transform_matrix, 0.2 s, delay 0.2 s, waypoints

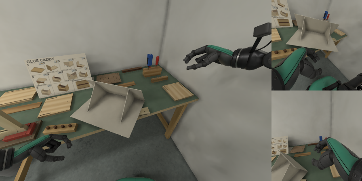R 489 -229 374, 25 73 -64, 96 -7 29, 28, tips 15 25 124, 24 68 126, 6 69 125, -10 40 66, -21 39 60. L 230 288 119, -11 -75 -65, -99 5 10, 30, tips 15 -25 125, 24 -69 125, 6 -69 125, -10 -40 66, -21 -39 60. Base. Head 0 39. Camera 103 -1 558, 75 0 -66, 0 -100 0
right matrix: -0.164 0.955 0.245 0.489 0.685 -0.069 0.725 -0.229 0.710 0.287 -0.643 0.374; gripper: 0.028; thumb: 0.015 0.025 0.124; index: 0.024 0.068 0.126; middle: 0.006 0.069 0.125; ring: -0.010 0.040 0.066; little: -0.021 0.039 0.060
left matrix: 0.040 -0.993 -0.107 0.230 -0.658 0.054 -0.751 0.288 0.752 0.101 -0.651 0.119; gripper: 0.030; thumb: 0.015 -0.025 0.125; index: 0.024 -0.069 0.125; middle: 0.006 -0.069 0.125; ring: -0.010 -0.040 0.066; little: -0.021 -0.039 0.060
base: 0.000 0.000 0.000
head: 0.002 0.680

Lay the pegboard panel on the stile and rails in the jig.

right matrix: -0.164 0.956 0.242 0.489 0.690 -0.065 0.721 -0.229 0.705 0.285 -0.649 0.375; thumb: 0.015 0.024 0.124; index: 0.023 0.069 0.125; middle: 0.006 0.068 0.125; little: -0.021 0.039 0.059
left matrix: -0.098 -0.995 0.020 0.248 -0.695 0.054 -0.717 0.283 0.712 -0.084 -0.697 0.108; index: 0.024 -0.070 0.125; ring: -0.010 -0.040 0.067; little: -0.021 -0.039 0.059
base: 0.000 0.001 0.000
head: 0.003 0.680
